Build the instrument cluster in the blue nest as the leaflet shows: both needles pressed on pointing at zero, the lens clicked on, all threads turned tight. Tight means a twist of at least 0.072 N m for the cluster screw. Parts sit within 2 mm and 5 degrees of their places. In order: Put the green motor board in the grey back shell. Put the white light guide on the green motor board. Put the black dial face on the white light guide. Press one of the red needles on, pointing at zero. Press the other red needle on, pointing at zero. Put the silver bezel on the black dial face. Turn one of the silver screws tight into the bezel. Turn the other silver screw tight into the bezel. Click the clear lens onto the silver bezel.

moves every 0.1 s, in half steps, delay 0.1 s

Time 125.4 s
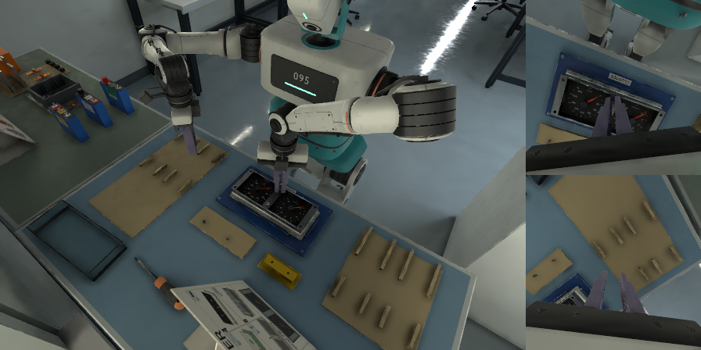C549 R445658411500600500485500599028e414606478 L512674384500600500594500467008e561571340

L498502501500614500500
L498502501500614500500
L498502501501612502500e504518491
L498502501501612502500
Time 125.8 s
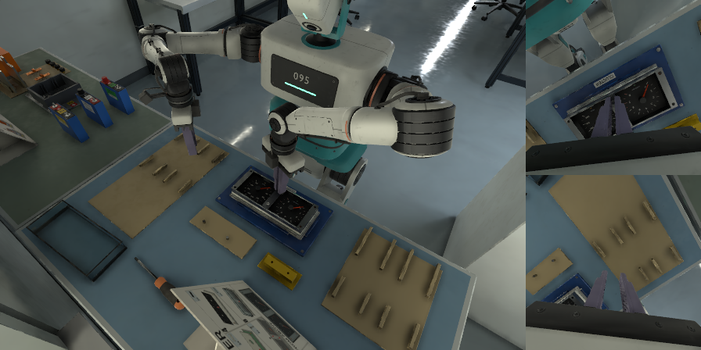C549 R445658411500600500485500599028e414606478 L512674384500600500536499407008e561575337

L498502501500612500500
L497502499502612499500
L497502499502612499500e502518492
L497502499501610502500
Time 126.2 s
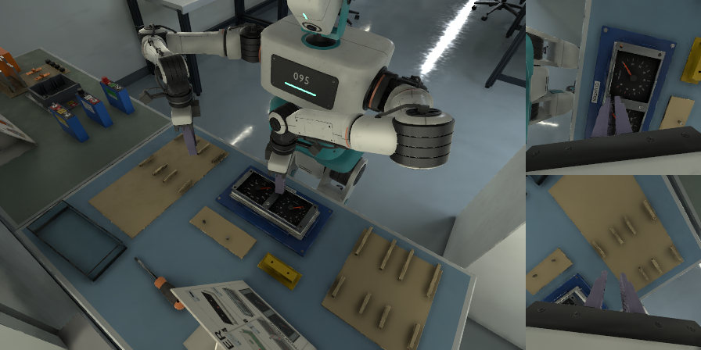C549 R445658411500600500485500599028e414606478 L512674384501600500452500412008e562580335

L497502499501612502500
L497502499500612500500e500512496
L497502499500612500500
L497502499500612500500
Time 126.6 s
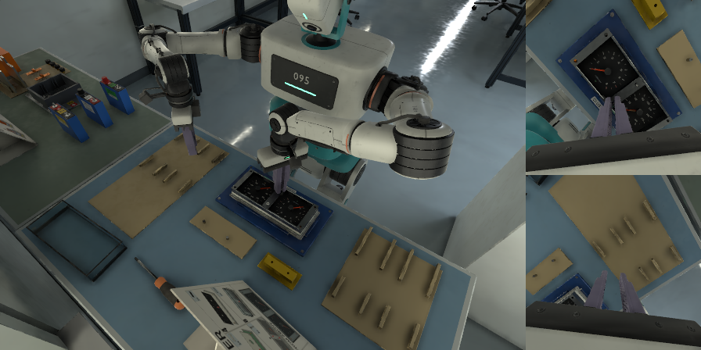C549 R445658411500600500485500599028e414606478 L512674384500600500402500479008e562583334

L497502499501612502500
L497502499501612502500e502512496
L497502499500612500500
L497504499500612500500
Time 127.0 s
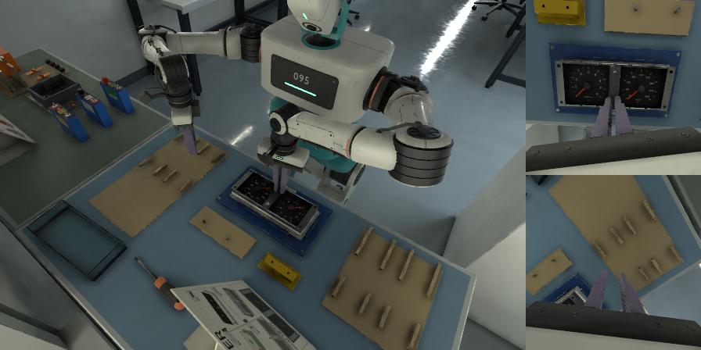C549 R445658411500600500485500599028e414606478 L512674384500600500421500561008e562586333

L497504499501612502500e502512496
L497504499501612502500
L497504499498612501500
L497504499498612501500
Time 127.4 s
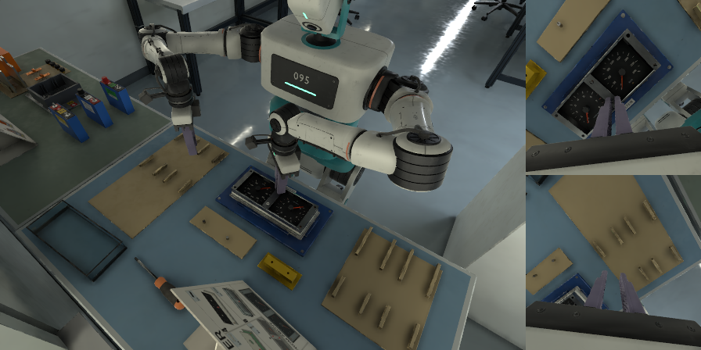C549 R445658411500600500485500599028e414606478 L512674384500600500494500600008e563589332

L497504499500604500500e499508498
L497504499501564502500
hold
hold
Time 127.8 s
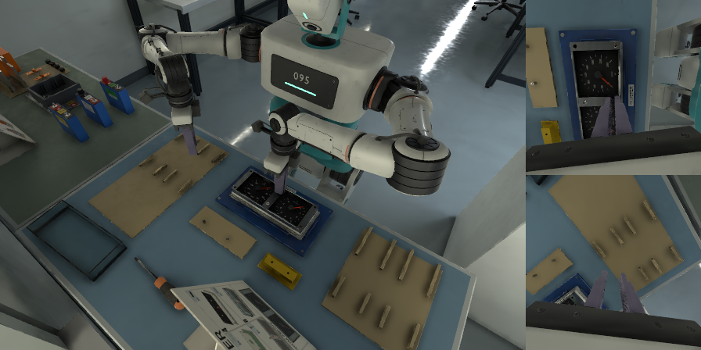C549 R445658411500600500485500599028e414606478 L512674384500600500552500586008e563589332

L497504499500500500500
hold
hold
L500500500500500500500
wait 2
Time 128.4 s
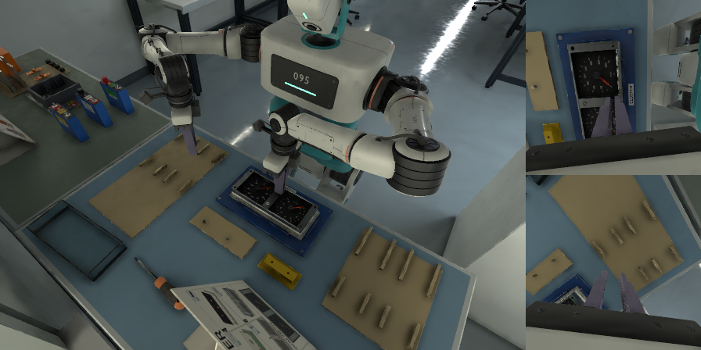C549 R445658411500600500485500599028e414606478 L512674384500600500553500585008e563590332

hold
L500500500500500500510
L500500500500500500507
hold
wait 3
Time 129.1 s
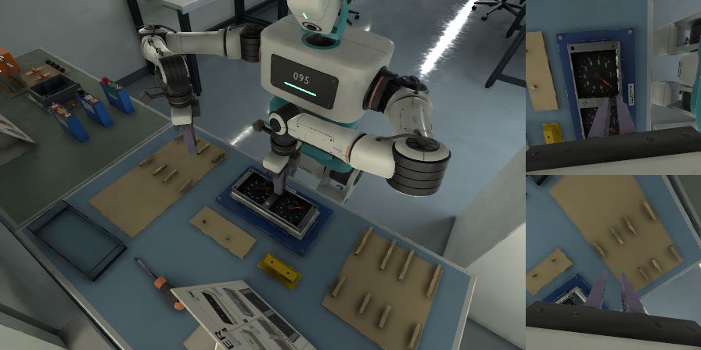C549 R445658411500600500485500599028e414606478 L512674384500600500553500585015e563590332

L500500500500496500500
L497502499500458500500
L496502500500412500500
L497502502500390500500e494488506
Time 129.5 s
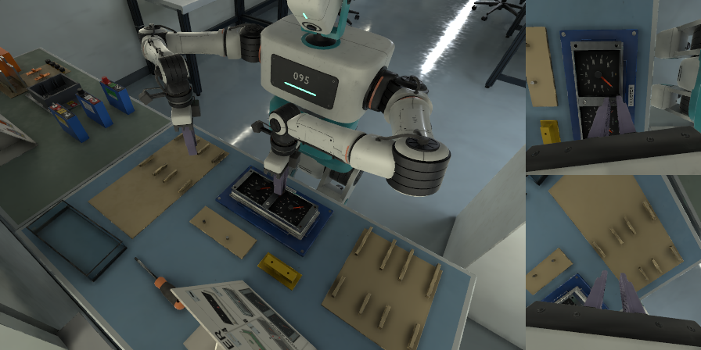C549 R445658411500600500485500599028e414606478 L512675384500600500541500591015e563590332

L498502501500384500500
L500502500500384500500
L500502500500384500500
L500502500500382500500e498486504
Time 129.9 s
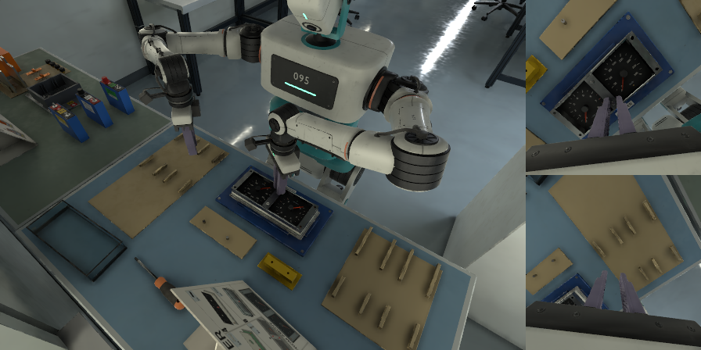C549 R445658411500600500485500599028e414606478 L512675384500600500447500585014e562587333

L500502500500382500500
L500502500500384500500
L497500499500384500500e499486505
L499500498500384500500
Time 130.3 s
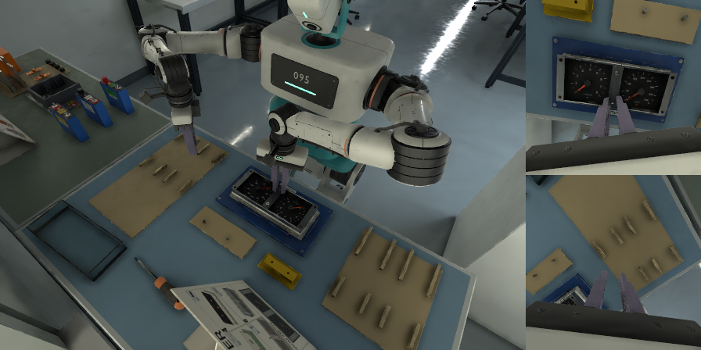C549 R445658411500600500485500599028e414606478 L512675385500600500401500511014e562584334

L500500500500384500500
L500500500500384500500e497484507
L500500500500384500500
L500500500498384501500
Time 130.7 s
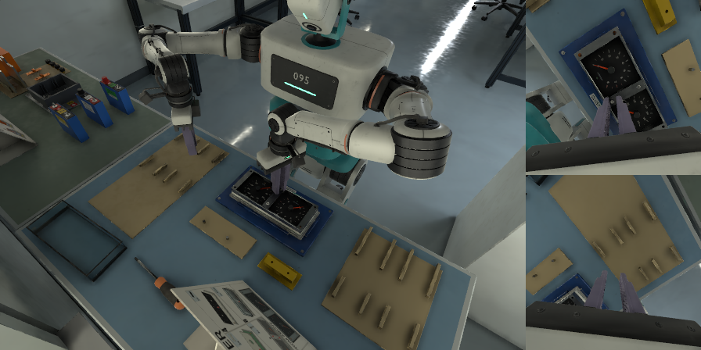C549 R445658411500600500485500599028e414606478 L512675384501600500429500429015e561581335

L500500500500384500500e498482508
L500500500500384500500
L500500500500384500500
L500500500500384500500e499480510
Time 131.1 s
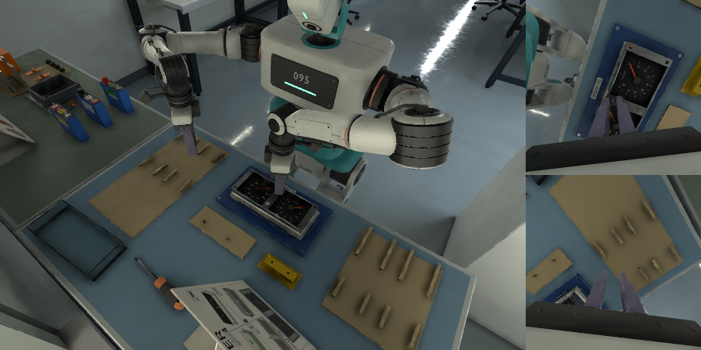C549 R445658411500600500485500599028e414606478 L511675384500600500500500400015e561578336

L500500500500384500500
L500500500500384500500
L500500500500384500500
L500500500500384500500e496472516
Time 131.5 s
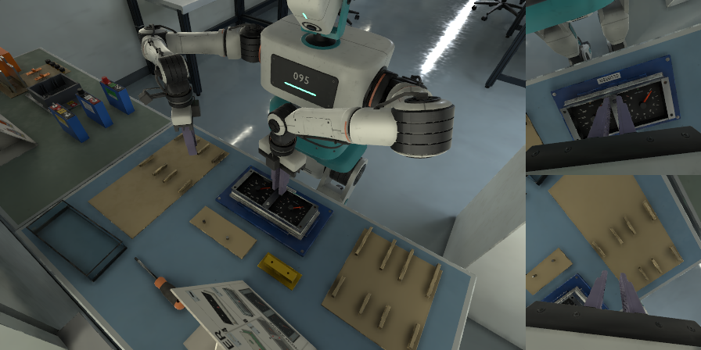C549 R445658411500600500485500599028e414606478 L511675384500600501584500446015e561573339

L501500502500384500500
L500500500500384500500
L500500500500386500485
L500500500500424500500
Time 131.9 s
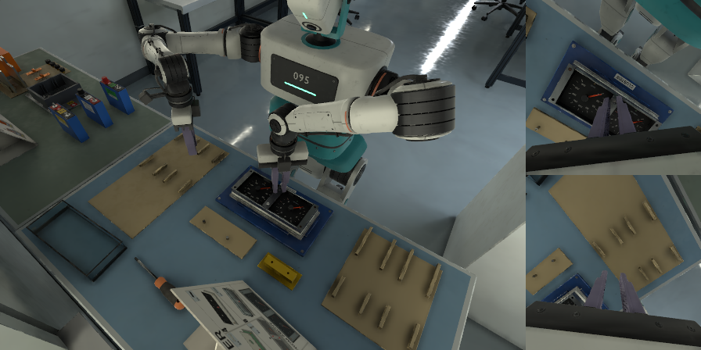C549 R445658411500600500485500599028e414606478 L512675384500600500595500532015e560566343

L500500500500472500500
hold
hold
L497500499502500499500
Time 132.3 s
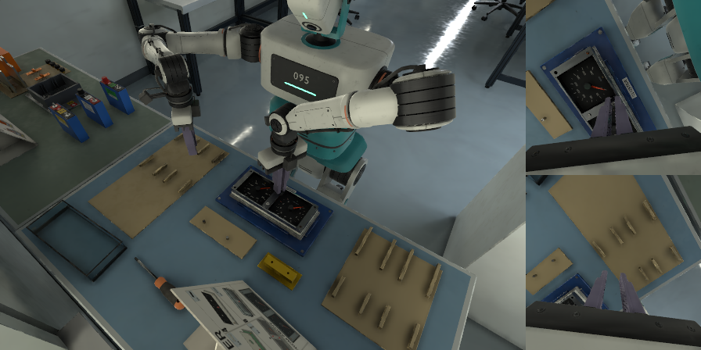C549 R445658411500600500485500599028e414606478 L512675385499600500584501554008e559565344

hold
hold
L497500499500552500500
L497500499500600500500
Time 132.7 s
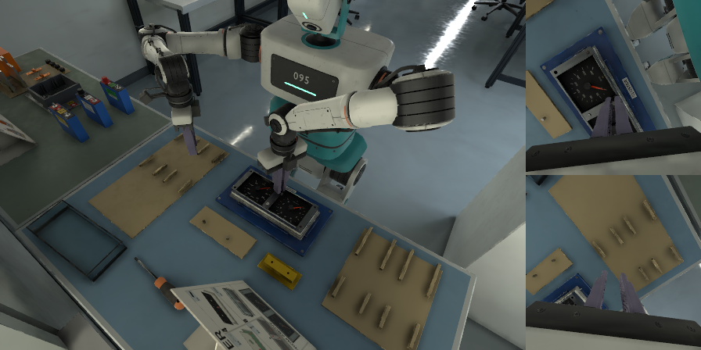C549 R445658411500600500485500599028e414606478 L512675385500600500587500549007e559567343

L497500499500616500500e504522484
L496500498501618502500
L496500498501618502500
L495500499500620500500
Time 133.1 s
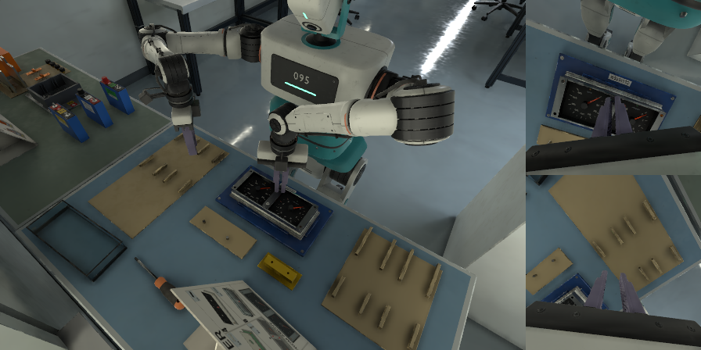C549 R445658411500600500485500599028e414606478 L512675385501600500594500465007e561572339

L495500499500618500500e499518491
L493500500501618502500
L493500500501618502500
L493500500501620502500
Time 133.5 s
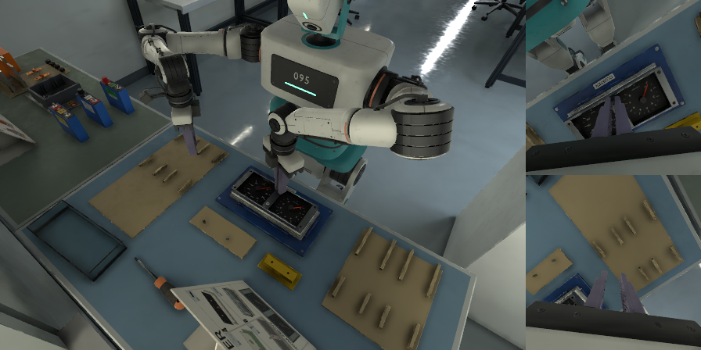C549 R445658411500600500485500599028e414606478 L513675384501600499531499405007e561577337

L491500501501620502500e504518491
L492500502501618502500e500512496
L492500502501618502500
L492500502501618502500
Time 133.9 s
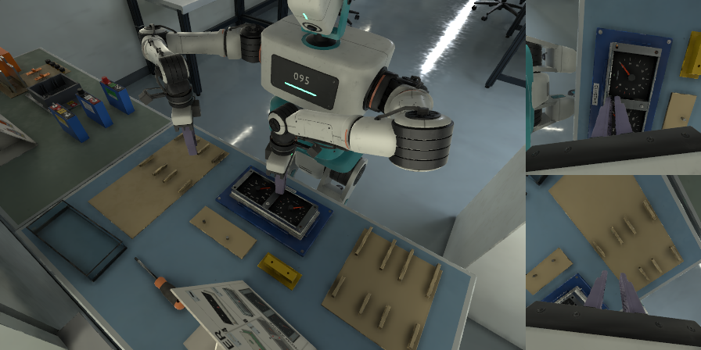C549 R445658411500600500485500599028e414606478 L512675384501600499445500416007e561580335

L493500504503618501500
L493500504503620501500e501514495
L493500504503620501500e501514495
L494500506501618502500e503514493
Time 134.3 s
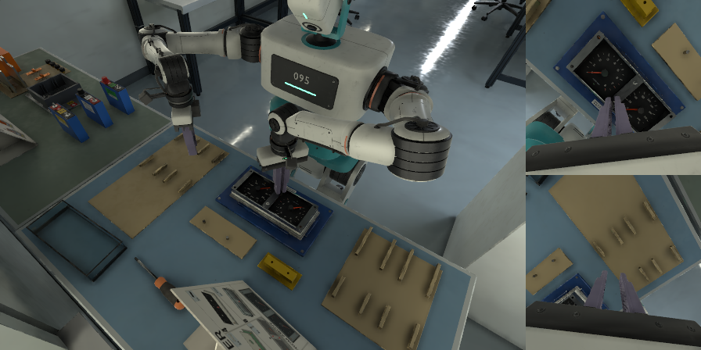C549 R445658411500600500485500599028e414606478 L512675384501600499400501491007e562584334

L496500505501618502500e501512497
L496500505503618501500
L496500505502618499500
L498500504500618500500e500512496
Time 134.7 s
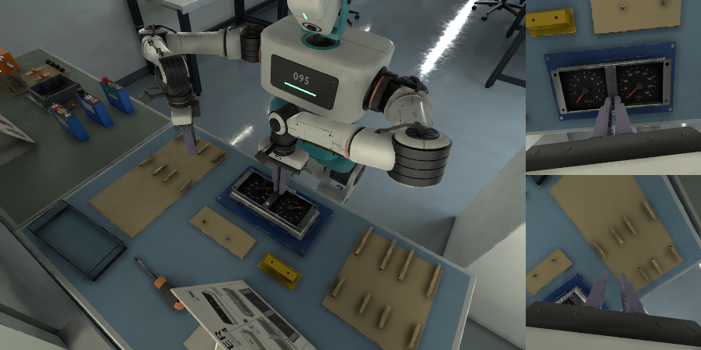C549 R445658411500600500485500599028e414606478 L512675384500600500431500572007e562587333

L498500504501620502500
L498500504501620502500
L497500502500618500500e499506498
L498500501500610500510
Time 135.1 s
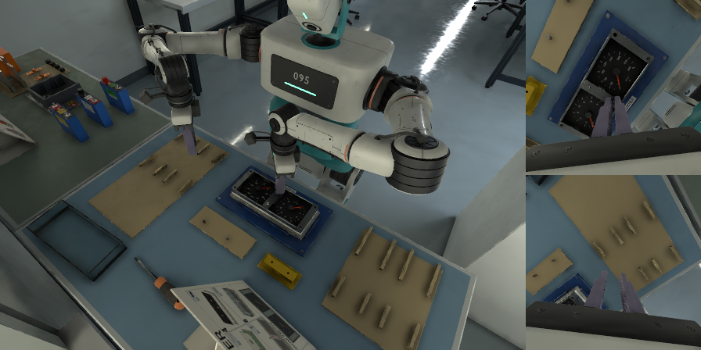C549 R445658411500600500485500599028e414606478 L512675384500600500514500599007e562589332

L498500501501568502507
L498500501501524502500
hold
L499500498500492500500
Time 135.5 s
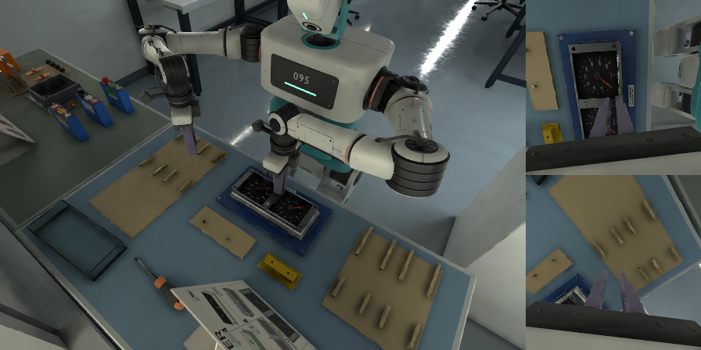C549 R445658411500600500485500599028e414606478 L512675385499600500552500585017e563590332

L499500498500450500500
L502500499500406500500e501490502
L500500500500388500500
L500500500500384500500
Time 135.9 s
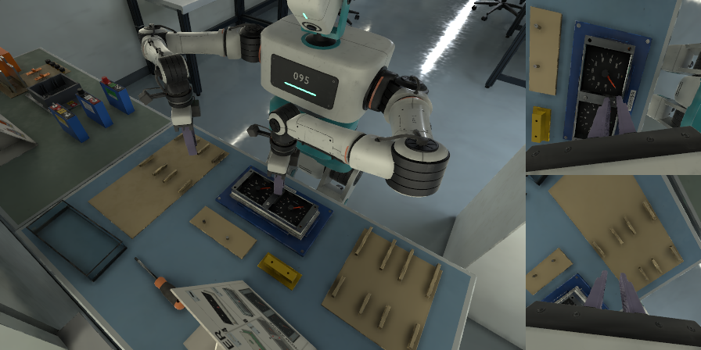C549 R445658411500600500485500599028e414606478 L512675384499600500507500600014e563589332

L500500500500384500500e498486504
L500500500500384500500
L500500500500384500500
L500500500500384500500e498488504
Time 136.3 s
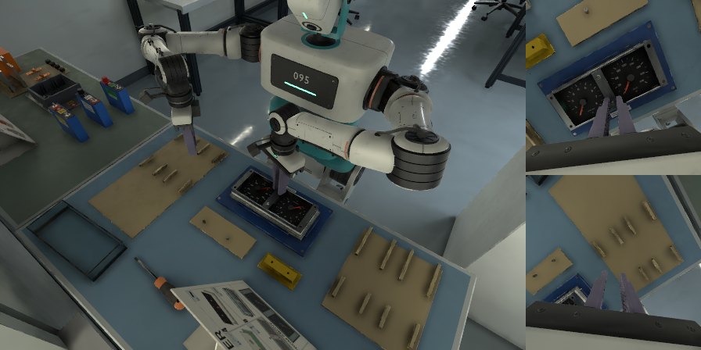C549 R445658411500600500485500599028e414606478 L512675384500600499426500567014e562586333

L500500500500384500500
L500500500500384500500e500484504
L500500500501384502500
L500500500501384502500
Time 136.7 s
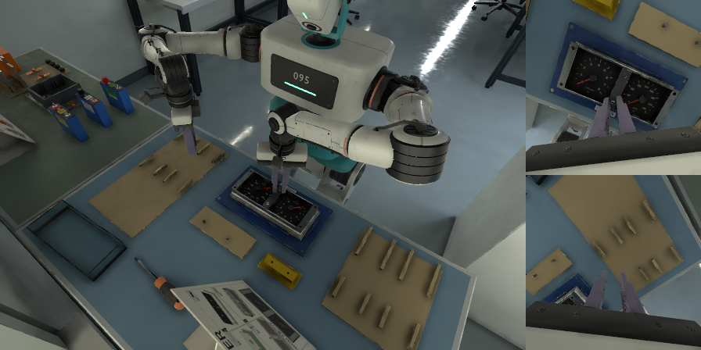C549 R445658411500600500485500599028e414606478 L512675384500600499400500496014e561584334

L500500500500384500500e499482505
L500500500500384500500
L500500500500384500500
L500500500501384502500e500482507
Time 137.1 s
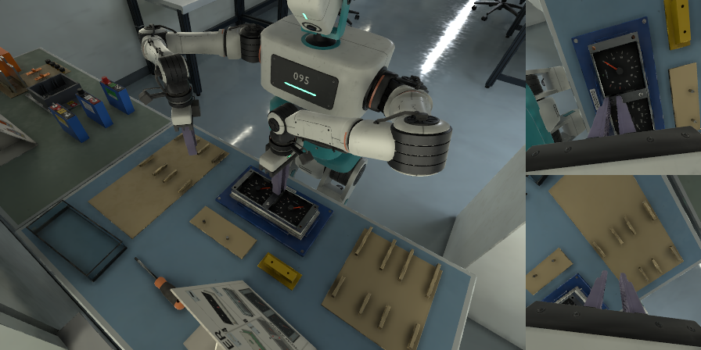C549 R445658411500600500485500599028e414606478 L512675384500600499450500413014e561580335

L500500500500384500500
L501500502500386500500
L500500500500384500500
L500500500500384500500e498476513
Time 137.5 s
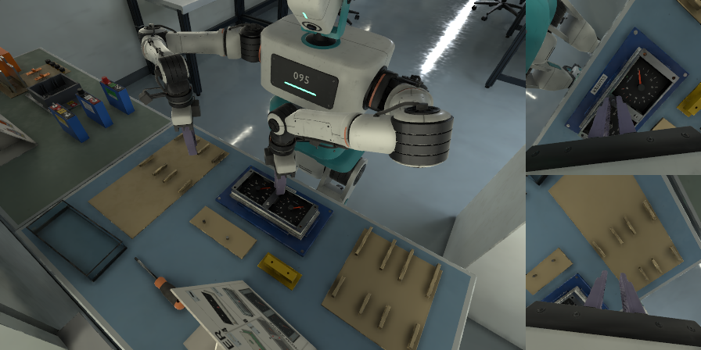C549 R445658411500600500485500599028e414606478 L512675384500600500536500407014e561576337

L500500500500384500500
L500500500500384500500
L500500500500384500500
L500500500500384500500
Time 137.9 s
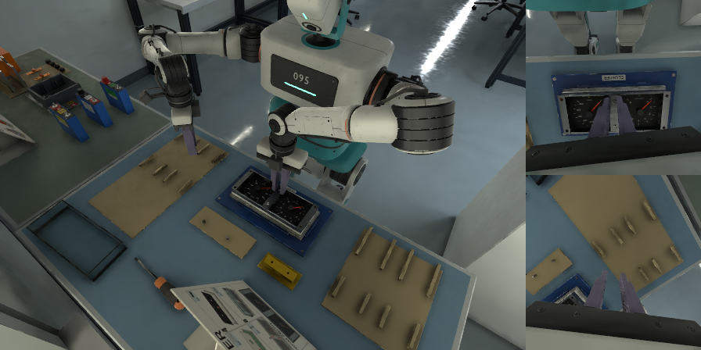C549 R445658411500600500485500599028e414606478 L511675384500600500596500471014e560571340

L500500500500384500500e493470520
L500500500500392500485
L500500500500434500500
hold
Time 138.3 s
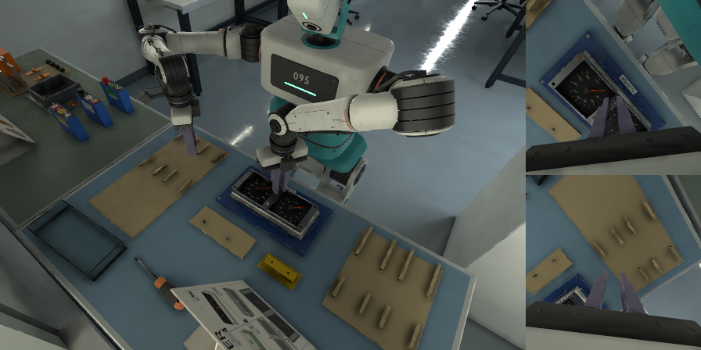C549 R445658411500600500485500599028e414606478 L511675384499600500587500550014e560566343

L500500500500498500500
hold
L497500499
L497500499500500500500
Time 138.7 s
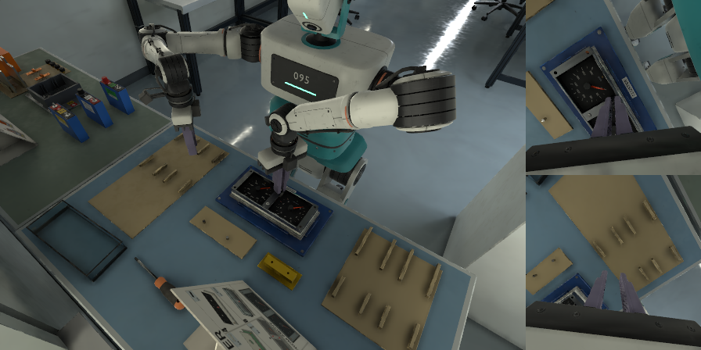C549 R445658411500600500485500599028e414606478 L512675385500600500585500553007e560566343

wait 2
L497500499500550500500
L497500499500600500500
L497500499500616500500
L496500498501618502500
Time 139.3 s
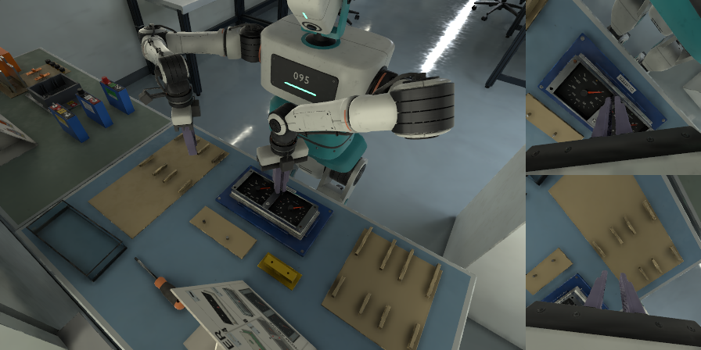C549 R445658411500600500485500599028e414606478 L512675385501600500600499507007e560570340

L496500498501618502500e506522487
L495500499501618502500
L495500499500618500500
L495500499500618500500
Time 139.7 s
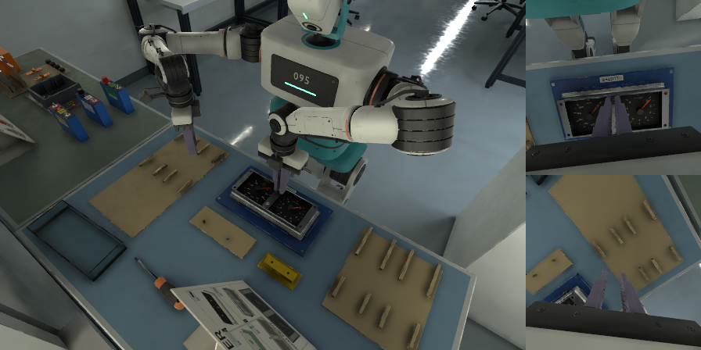C549 R445658411500600500485500599028e414606478 L512675384501600500568499427008e561575338

L495500499501618502500e502518492
L493500500501618502500
L493500500501618502500
L494500501501618502500
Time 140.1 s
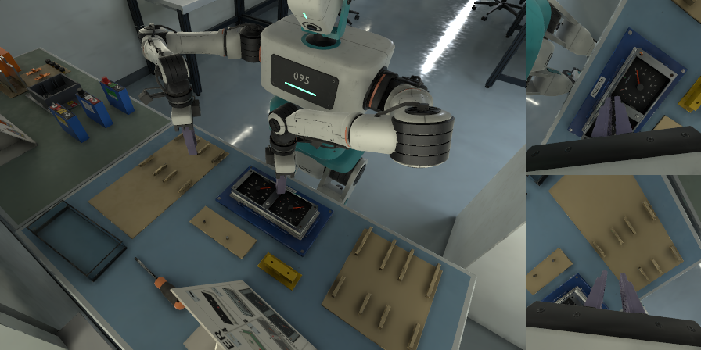C549 R445658411500600500485500599028e414606478 L512675384501600499496499400008e561578336

L494500501501618502500e501514495
L494500501501618502500
L494500501501618502500
L495500503501618502500e501514495
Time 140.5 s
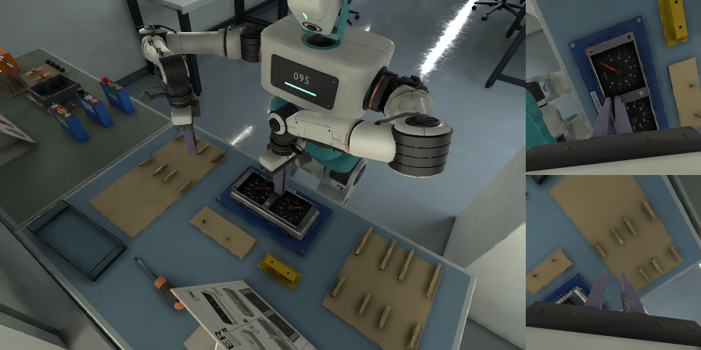C549 R445658411500600500485500599028e414606478 L512675384501600499420500440008e562582334

L495500503501618502500
L495500503500618500500
L495500503502618499500e500514496
L497500502502618499500
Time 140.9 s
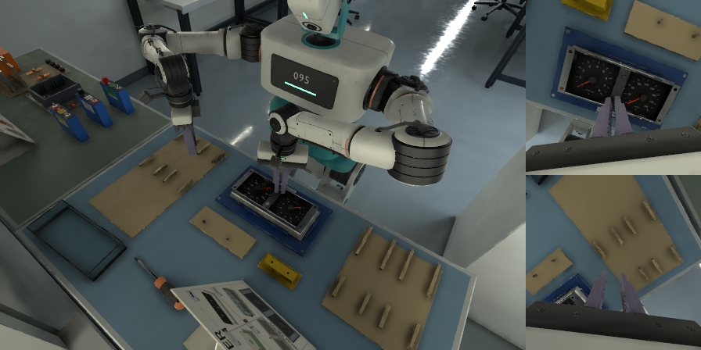C549 R445658411500600500485500599028e414606478 L512675384500600499407500536008e562586333

L497500502501616502500
L497500502501616502500e503506498
L497500502500618500500
L497500502500618500500
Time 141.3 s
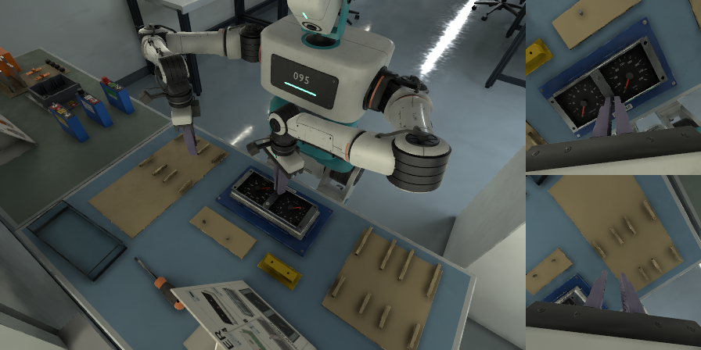C549 R445658411500600500485500599028e414606478 L512675384500600500470500595008e562588332

L498500501501618502500
L498500501501610502510e504510495
L498500501500568500507
L497500499500522500500
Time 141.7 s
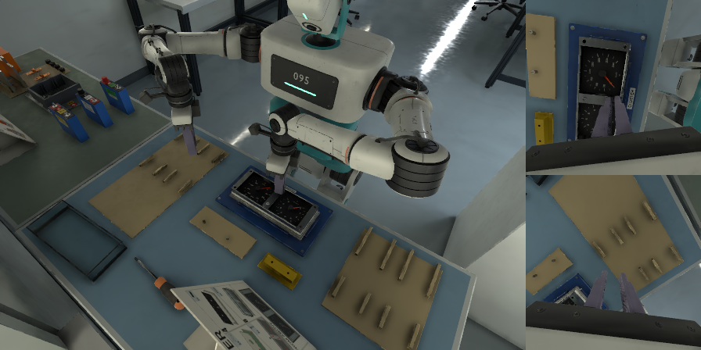C549 R445658411500600500485500599028e414606478 L512675384500600500544500590008e563590332

hold
L500500500500492500500
L501500502500450500500
L500500500500406500500e501490502
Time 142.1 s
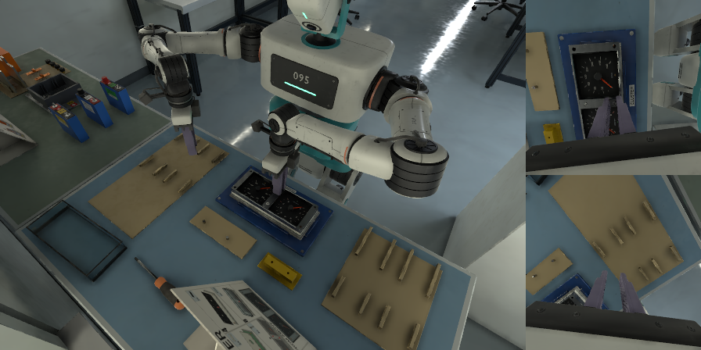C549 R445658411500600500485500599028e414606478 L511675384500600500547500589015e562590332

L500500500500386500500
L500500500500384500500
L500500500500384500500e499486503
L500500500500384500500
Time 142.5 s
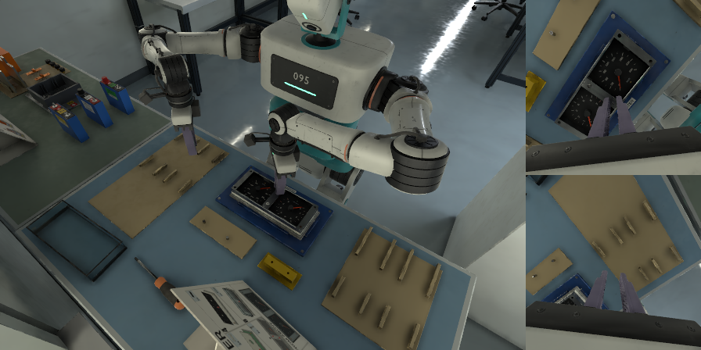C549 R445658411500600500485500599028e414606478 L512675384500600500463500593014e562588332

L500500500500384500500
L500500500500384500500e499490503
L500500500500384500500
L500500500500384500500e499484505
